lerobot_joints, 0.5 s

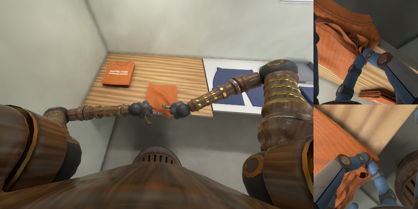R joints 33 86 -135 133 27 -75 -46, 507 -125 851, 46 -2 -89, -86 22 -45, 0, tips 0 -7 180, 116 0 177, 0 13 179, -116 0 177. L joints 63 57 -126 135 16 -83 69, 491 120 851, 46 -9 -88, -85 22 -47, 0, tips 0 6 181, 123 0 175, 0 -13 181, -116 0 177. Torso joints 403. Base. Head 5 60. Camera 102 6 1630, 50 4 -87, 9 -100 0
{"right_j1.pos": 33.4, "right_j2.pos": 85.9, "right_j3.pos": -135.0, "right_j4.pos": 132.7, "right_j5.pos": 26.9, "right_j6.pos": -75.2, "right_j7.pos": -46.4, "right_grip.pos": 0, "right_thumb_x.pos": 0.0, "right_thumb_y.pos": -6.8, "right_thumb_z.pos": 179.7, "right_index_x.pos": 115.7, "right_index_y.pos": 0.0, "right_index_z.pos": 177.3, "right_middle_x.pos": -0.3, "right_middle_y.pos": 13.0, "right_middle_z.pos": 179.0, "right_ring_x.pos": -115.8, "right_ring_y.pos": 0.0, "right_ring_z.pos": 176.6, "left_j1.pos": 63.5, "left_j2.pos": 57.1, "left_j3.pos": -126.3, "left_j4.pos": 135.3, "left_j5.pos": 15.7, "left_j6.pos": -83.2, "left_j7.pos": 68.8, "left_grip.pos": 0, "left_thumb_x.pos": 0.0, "left_thumb_y.pos": 5.7, "left_thumb_z.pos": 180.7, "left_index_x.pos": 122.8, "left_index_y.pos": 0.0, "left_index_z.pos": 174.8, "left_middle_x.pos": -0.4, "left_middle_y.pos": -12.9, "left_middle_z.pos": 181.2, "left_ring_x.pos": -115.5, "left_ring_y.pos": 0.0, "left_ring_z.pos": 177.2, "t1.pos": 402.7, "forward.pos": 0.0, "left.pos": 0.0, "turn_left.pos": 0.0, "pan.pos": 4.9, "tilt.pos": 60.0}

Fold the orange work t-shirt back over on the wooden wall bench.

{"right_j1.pos": 32.9, "right_j2.pos": 84.2, "right_j3.pos": -137.3, "right_j4.pos": 132.8, "right_j5.pos": 22.0, "right_j6.pos": -77.6, "right_j7.pos": -43.8, "right_grip.pos": 0, "right_thumb_x.pos": 0.0, "right_thumb_y.pos": 20.0, "right_thumb_z.pos": 161.1, "right_index_x.pos": 115.6, "right_index_y.pos": 0.0, "right_index_z.pos": 177.4, "right_middle_x.pos": -0.3, "right_middle_y.pos": -23.6, "right_middle_z.pos": 153.2, "right_ring_x.pos": -116.2, "right_ring_y.pos": 0.0, "right_ring_z.pos": 176.2, "left_j1.pos": 65.1, "left_j2.pos": 57.0, "left_j3.pos": -129.6, "left_j4.pos": 135.2, "left_j5.pos": 11.0, "left_j6.pos": -81.2, "left_j7.pos": 69.9, "left_grip.pos": 0, "left_thumb_x.pos": 0.0, "left_thumb_y.pos": -22.5, "left_thumb_z.pos": 161.6, "left_index_x.pos": 129.7, "left_index_y.pos": 0.0, "left_index_z.pos": 170.5, "left_middle_x.pos": -0.3, "left_middle_y.pos": 26.3, "left_middle_z.pos": 151.6, "left_ring_x.pos": -115.1, "left_ring_y.pos": 0.0, "left_ring_z.pos": 177.3, "t1.pos": 402.0, "forward.pos": -0.2, "left.pos": 0.0, "turn_left.pos": 0.0, "pan.pos": 4.9, "tilt.pos": 60.0}
